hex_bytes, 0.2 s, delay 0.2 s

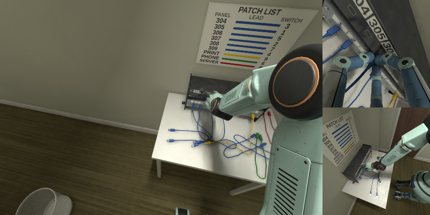R 283 584 519, 18 63 75, 93 -37 8, 6, tips 0 -13 146, 4 2 142, -13 8 146. Base. Camera 758, 0 78 62, 100 0 0

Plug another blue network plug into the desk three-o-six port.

817808828800800800FFF8008217F27E27E47E68257E27DA800800800
